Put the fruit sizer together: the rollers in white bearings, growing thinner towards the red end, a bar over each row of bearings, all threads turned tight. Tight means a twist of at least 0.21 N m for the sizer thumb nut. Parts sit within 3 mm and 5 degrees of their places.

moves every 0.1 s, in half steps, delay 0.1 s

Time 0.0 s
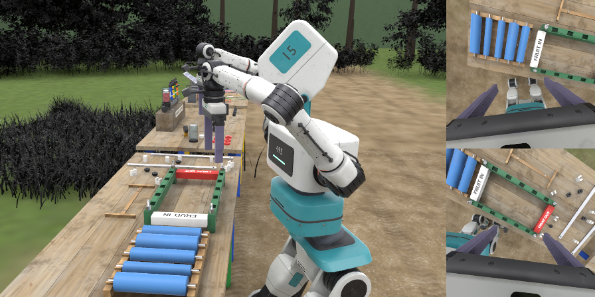C517 R482593656500600500474500596128e543553691 L492602558500600500474500597128e536548498

hold
R500494500 L500494500
R500480500e500482500 L500480500e500482500
R500464500e500464500 L500464500e500464500
R500454500e500456498 L500454500e500456500
R500452500e500456496 L500452500e500458502
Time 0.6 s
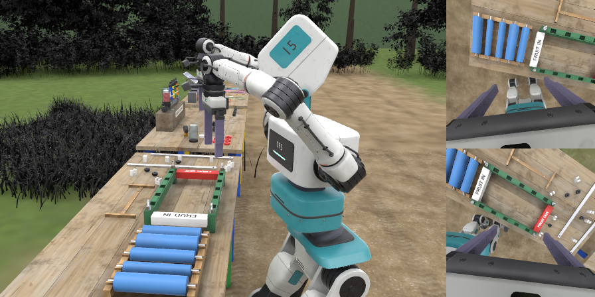C517 R482587656500600500474500597128e543548691 L492596558500600500474500597128e536544499

R500456500e500458498 L500456500e500460502
R500464500e500462502 L500466500e500460500
R500478500e500470506 L500478500e498466496
hold
hold
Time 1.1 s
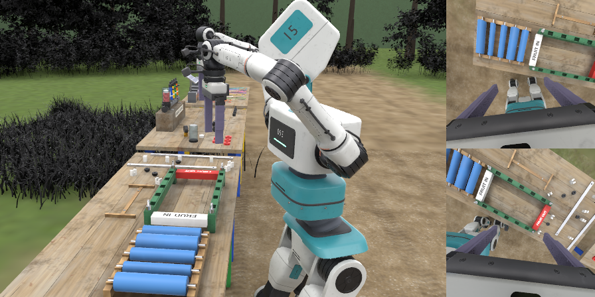C517 R482578656500600500474500597128e543537691 L492586558500600500474500597128e536533499

hold
hold
hold
B500500502
B500500507
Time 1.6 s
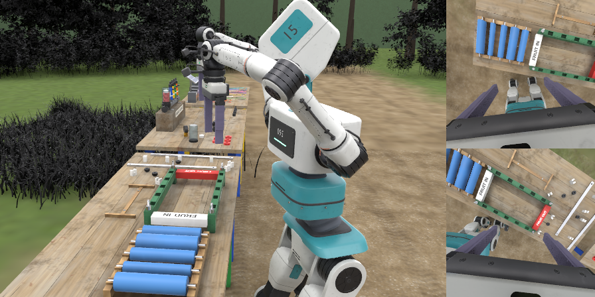C517 R482578656500600500474500596128e543537691 L492586558500600500474500597128e536533498

L500500500 B500500515
B500500524
B500500532
R500500498 L500500498 B500500540
B500500547
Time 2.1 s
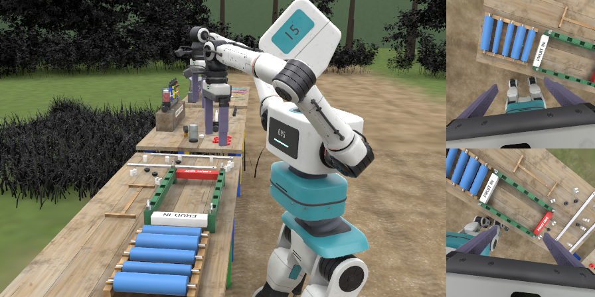C517 R475578647500600500466500594128e535537688 L494586550500600500466500594128e542533495

R500500498 B500500554
B500500560
B500500565
L502500498 B500500570
R500500498 B500500574
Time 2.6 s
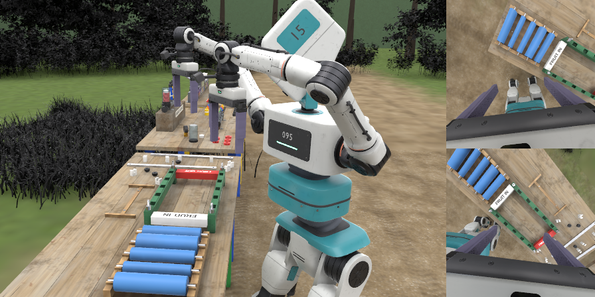C517 R463578621500600500445500584128e512537675 L503586531500600500445500584128e561533488

B500500577
B500500579
B500500580
B500500580
B500500579
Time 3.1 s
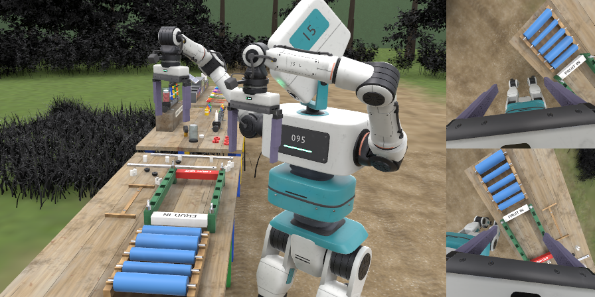C517 R456578583500600500423500563128e487537649 L522586509500600500423500563128e589533486

B500500578
B500500576
B500500572
B500500568
B500500563
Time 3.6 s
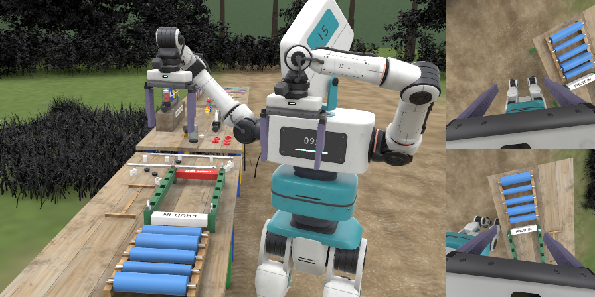C517 R461578546500600500408500538128e471537618 L545586494500600500408500538128e617533492

B500500558
B500500552
R498500502 L498500500 B500500545
B500500537
B500500529
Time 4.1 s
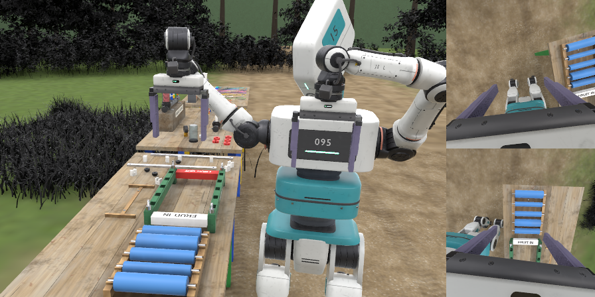C517 R470578522500600500402500518128e465537593 L563586488500600500402500519128e635533501

B500500520
B500500512
R498500502 L498500502
B495500501
B488500500
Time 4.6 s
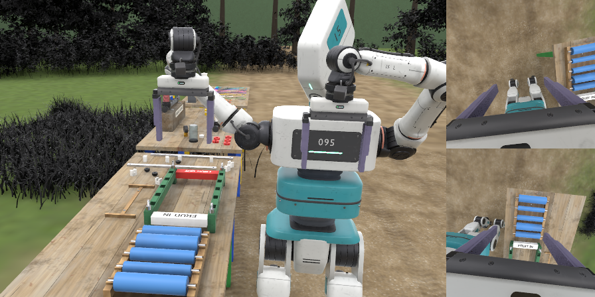C517 R473578516500600500401500513128e464537585 L568587487500600500401500513128e640533505

B480500500
B473500500
B465500500
B459500500
B453500500
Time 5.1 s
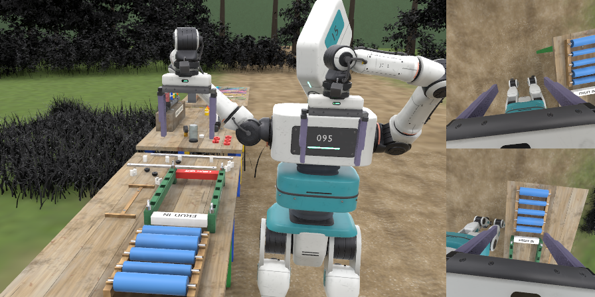C517 R475578530500600500401500513128e466537597 L570587502500600500401500513128e641533517

B448500500
B443500500
B438500500
B435500500
B433500500
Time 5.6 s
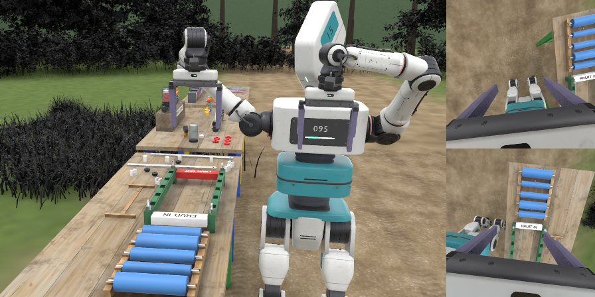C517 R479578561500600500401500513128e470537627 L574587533500600500401500513128e645533547

B432500500
B431500500
B431500499
B432500499
B434500500
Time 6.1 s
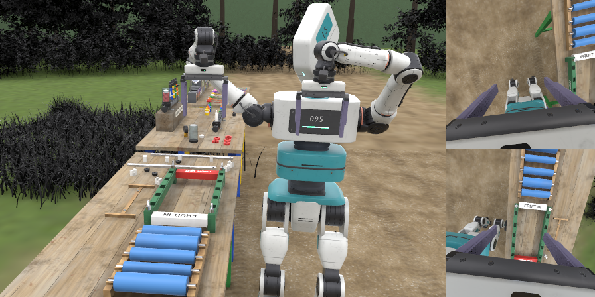C517 R484578600500600500401500513128e475537665 L579586571500600500401500513128e650533585

B436500500
L500500498 B440500500
B445500500
R500500498 B450500500
B455500500
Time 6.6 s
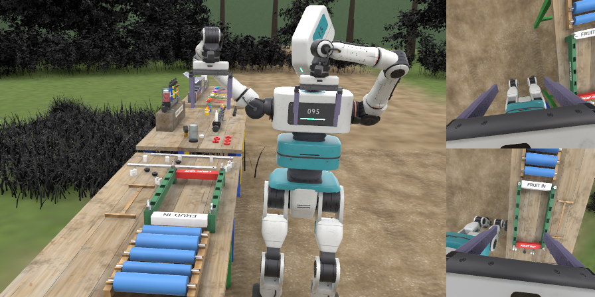C517 R488578630500600500401500513128e479537700 L583586602500600500401500513128e655533619

B462500500
B469500500
B476500500
B483500500
B491500500
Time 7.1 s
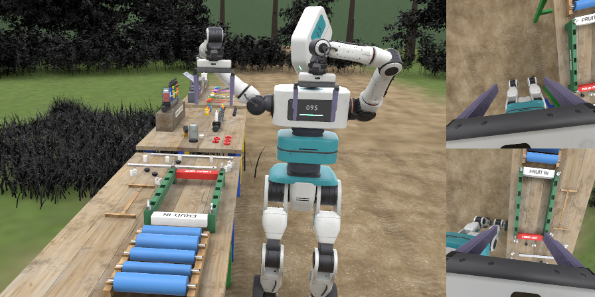C517 R491578651500600500401500513128e482537720 L586586623500600500401500513128e657533639

B497500499
B500500495
B500500489
B500500483
B500500477
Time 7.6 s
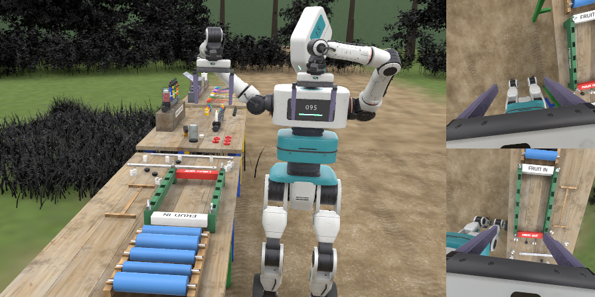C517 R490578655500600500401500516128e482537724 L584587624500600500401500516128e656533640

B500500472
L498500500 B500500466
R500500502 B500500460
B499500455
R498500502 B499500451
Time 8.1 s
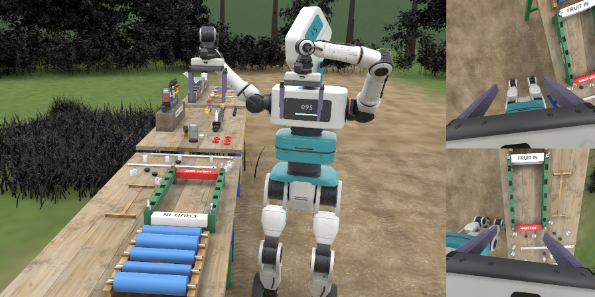C517 R483578668500600500404500526128e484537738 L573586627500600500404500526128e647533634

B500500446
B501500441
B500500437
B500500434
L500500502 B500500430
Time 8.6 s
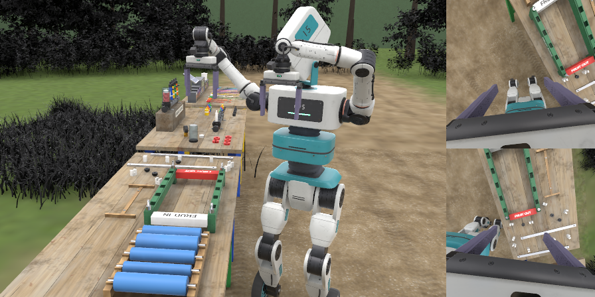C517 R475578698500600500413500549128e492538763 L553587636500600500413500549128e628533626

B500500427
R500500500 B500500424
B500500422
B500500420
B500500419
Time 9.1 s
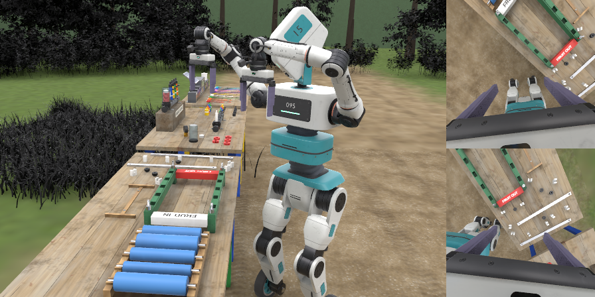C517 R475578735500600500431500572128e510538792 L532587653500600500431500572128e602533622

B500500417
B500500417
B500500417
B500500417
B500500417
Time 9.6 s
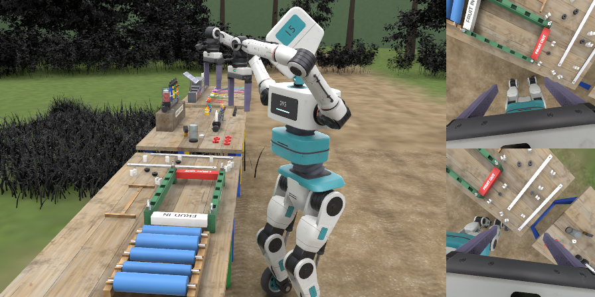C517 R486578770500600500454500589128e538538817 L517587676500600500454500589128e572533627

B500500419
B500500421
B500500422
B500500424
B500500427
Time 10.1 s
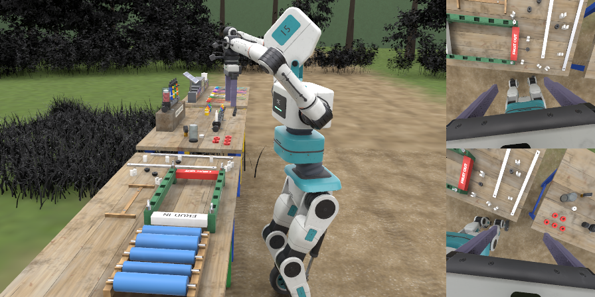C517 R511578806500600500487500599128e573538831 L508587707500600500487500599128e546533640

B500500431
B500500434
B500500438
B500500442
B500500447
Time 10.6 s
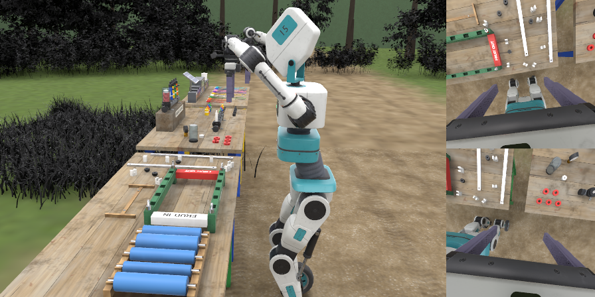C517 R537578826500600500513500599128e604538835 L509587731500600500513500599128e528533658

B500500451
B500500456
B500500462
B500500467
R498500498 B500500472
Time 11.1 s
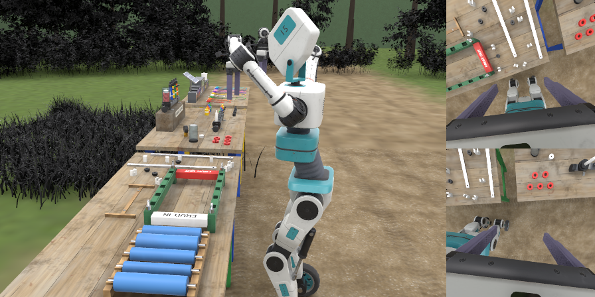C517 R557578835500600500530500595128e626538832 L513587746500600500530500595128e519533672

B500500478
B500500484
R498500500 L498500498 B500500490
hold
hold
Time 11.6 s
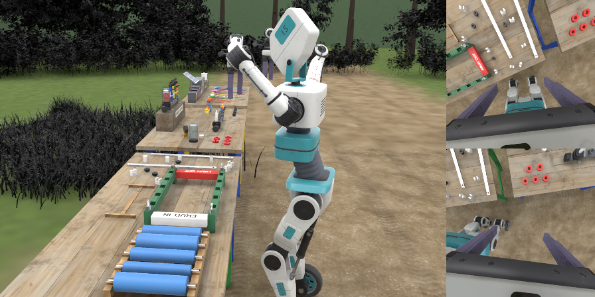C517 R565578838500600500536500593128e635537830 L515586752500600500536500593128e516533678

hold
hold
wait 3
L492516506500508500460
L484534513500518500460
L477550519500526500460
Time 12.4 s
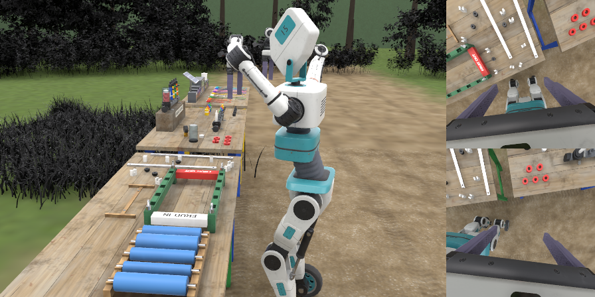C517 R565578837500600500536500593128e635537830 L514588752500600500538500592128e515534678

L471562523500530500500
L467568525500534500500
L467568527500536500460e479536521
L467570525500536502460e481536521
L467570525502536502460e479540523
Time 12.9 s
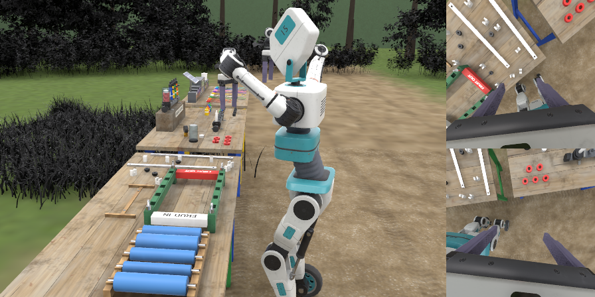C517 R565578837500600500536500593128e635537830 L506605759501600499564500577088e508544684

L467570527502536500460e481542523
L465568527500534500461
L465570525500534502500
L467572525502536502500
L467576527502536500500
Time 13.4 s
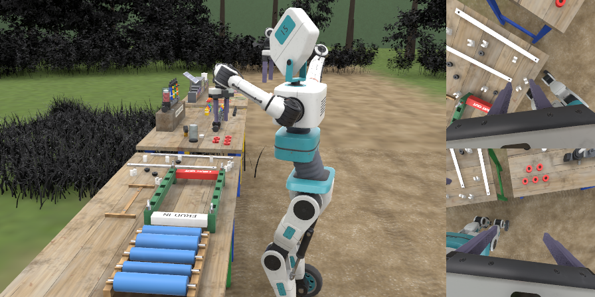C517 R565578838500600500536500593128e635537830 L497624766500600499586500551048e503556691

L467582525500536500500e493552530
L469590525500534502500e497552530
L471594523502530502500e497554528
L477594519502524502500
L480590513500518502500
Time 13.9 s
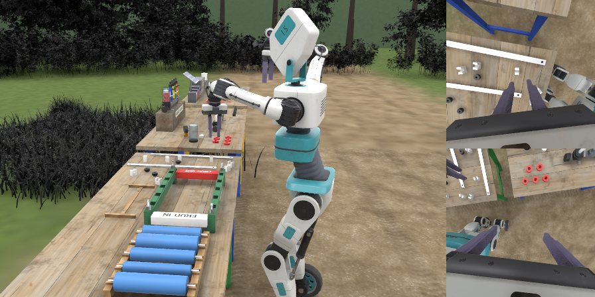C517 R565578838500600500536500593128e635537830 L489646772500600499597500523035e501571699

L488578508500512500500
L494562506502508500500
L498544502
L498528500
L498512500
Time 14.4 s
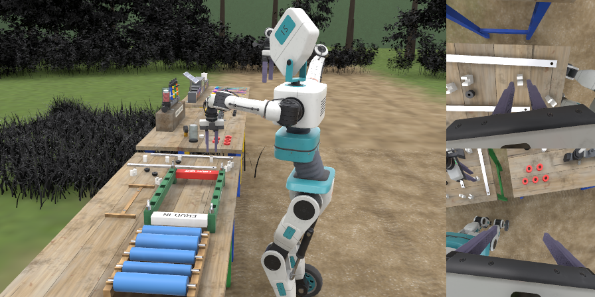C517 R565578837500600500536500593128e635537830 L485668775500600500600500509035e501584703

hold
hold
L500506500500506500500
L500514500500512500500
L500524502500510500500
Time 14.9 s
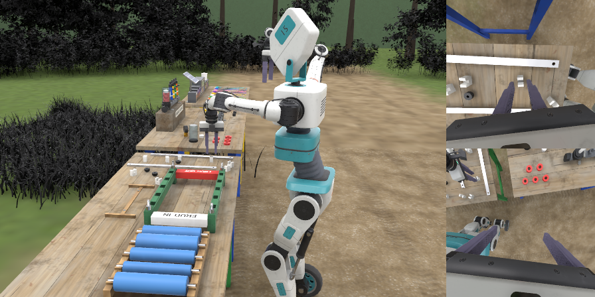C517 R565578837500600500536500593128e635537830 L485670775500600500600500507035e501585703

L498530502500508500500e504512506
L500526500
L500518500
L500510500
hold
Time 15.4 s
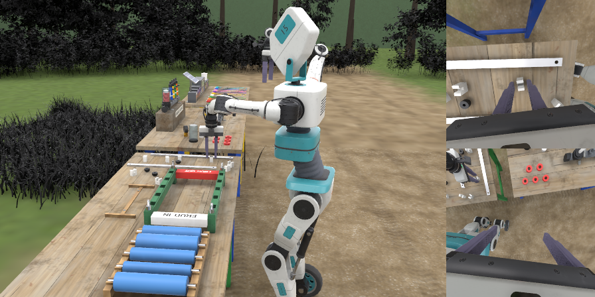C517 R565578837500600500536500593128e635537830 L485676775500600500600500501035e501589705

hold
L500500500500500500466
hold
hold
hold
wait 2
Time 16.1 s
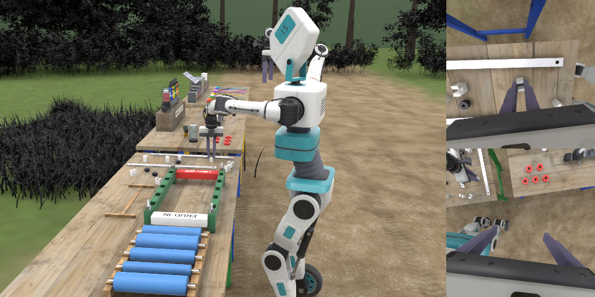C517 R565578837500600500536500593128e635537830 L485677775500600500600500501017e501589705

L500496500
L500476500
L500452498
L500426492
L501412482e491444476
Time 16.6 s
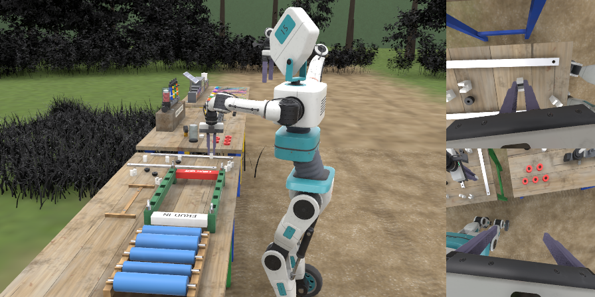C517 R565578838500600500536500593128e635537830 L485670775500600500600500501017e501586703

L505408466e489434460
L508416446498502500500
L510434426
L513454412500504498500
L515474403
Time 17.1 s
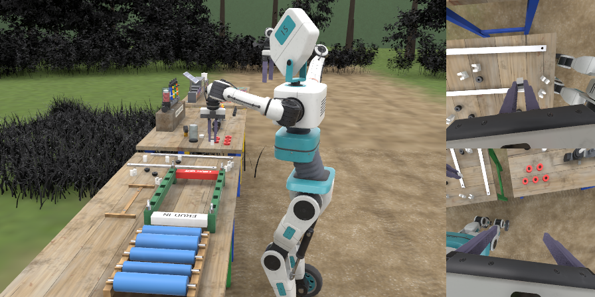C517 R565578838500600500536500593128e634538830 L487648761499600500600501500017e497570689

L515488397498502498500e489476402
L515498395498502498500e495482402
L515502395498504498500e499492402
L515502395e505498402
L515502395498502498500e513502400
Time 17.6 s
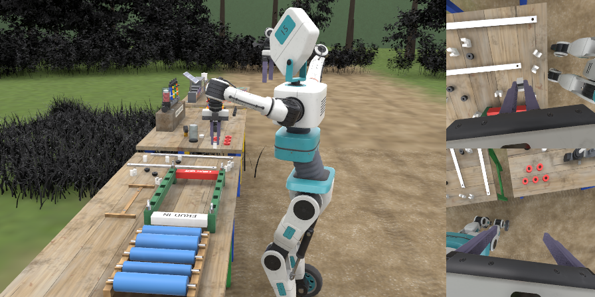C517 R565578837500600500536500593128e635537830 L491645732499600501600501497017e494564661

L515502395498502498500e519508399
L515502395498504500500e527510399
L513500398e535510401
L515502397498502498500e543516399
L515502395498504498500
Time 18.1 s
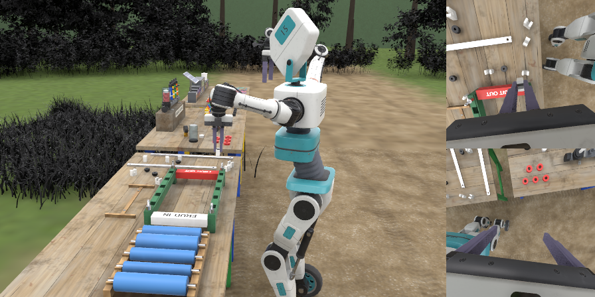C517 R565578837500600500536500593128e635538830 L495645704499600501600501494017e501566632

L515502397
L515504401498502500500
L511512412498502500500
L506532444
L501548478
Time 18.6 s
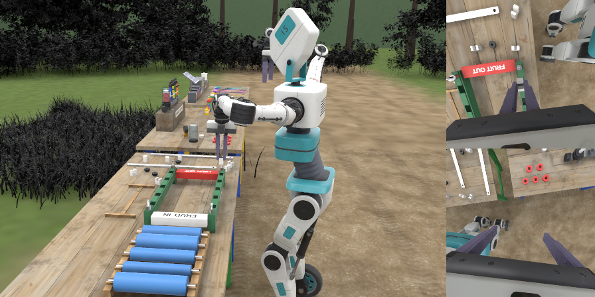C517 R565578837500600500536500593128e635537830 L499647678500600501600501492017e517577606

L500542496
L500528500
L500514500
hold
hold
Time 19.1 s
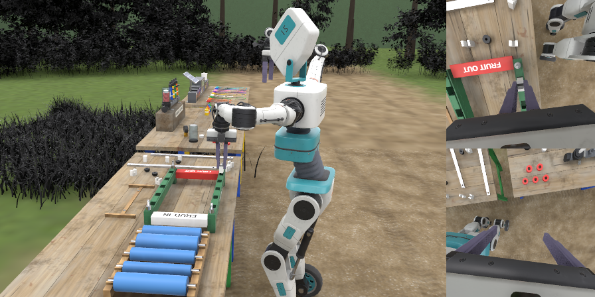C517 R565578837500600500536500593128e635537830 L499655677500600500600500492017e519580604

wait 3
L500502500
L498508500
L498510498500502500500
L500510498
L500512500
L500512502
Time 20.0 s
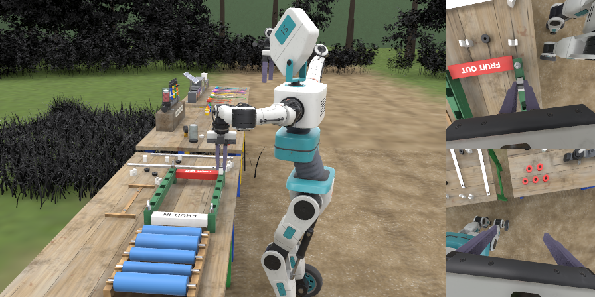C517 R565578837500600500536500593128e635537830 L499658676500600500600500491017e519581604

L500510500
L500510500
L500512500
L500512500e498494502
L500510500
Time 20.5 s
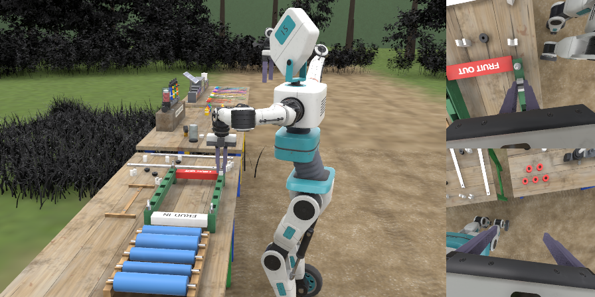C517 R565578837500600500536500593128e635537830 L499661676500600500600500491017e518582605

L500506500
hold
L500502500
hold
L500502500500500500512
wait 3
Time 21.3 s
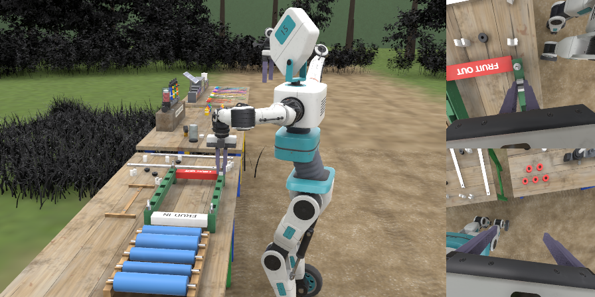C517 R565578837500600500536500593128e635537830 L499662676500600500600500491018e518581605

hold
L500484504500498500500
L500460508500496500505
L505444530500490500500
L510442560500482500500
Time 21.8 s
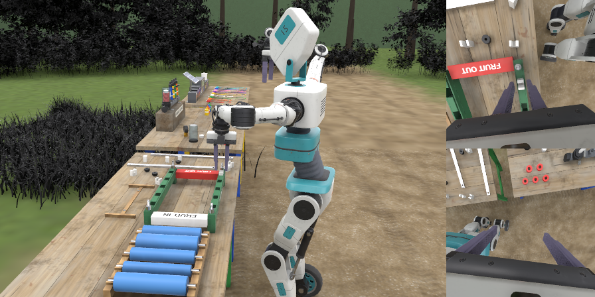C517 R565578837500600500536500593128e635537830 L499656678500600500600500494034e518580605

L513456584500474500500
L515478598500470498500e437450594
L517492603500468498500
L517498605500466500500
L519500607502466500500
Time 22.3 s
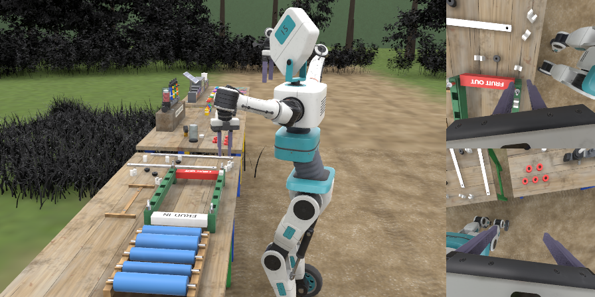C517 R565578837500600500536500593128e635537830 L503648703500600499598500520034e503568626

L517500605502468500500e470478611
L517502605502468500500e480480611
L515504606502466500500e487488608
L515512604502466500500e493498606
L515522602502468500500e499508604
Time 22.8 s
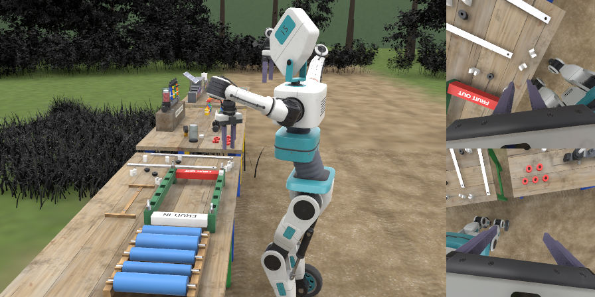C517 R565578838500600500536500593128e635537830 L508649733500600499587500550034e495562659

L515540590502472500500
L512558576502478502500
L508566552502484502500
L503564528502490500500
L498550510
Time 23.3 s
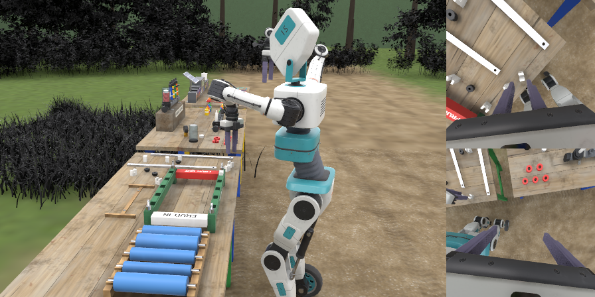C517 R565578838500600500536500593128e634537830 L512663753500600499574501568034e495569684

L498534502
L498518500e500502504
L500506500
hold
hold
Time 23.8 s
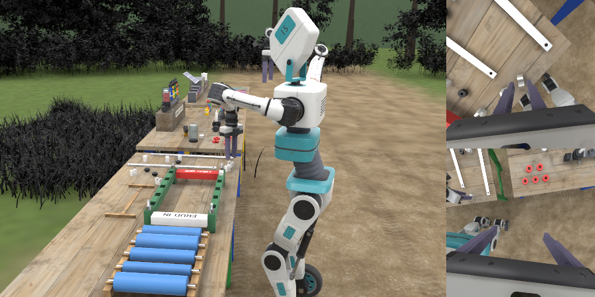C517 R565578838500600500536500593128e635537830 L512669754500600500573500568034e495573686

L498510502500494500500
L498520502500490500500
L500528502
L498528502
L500522500500498500500
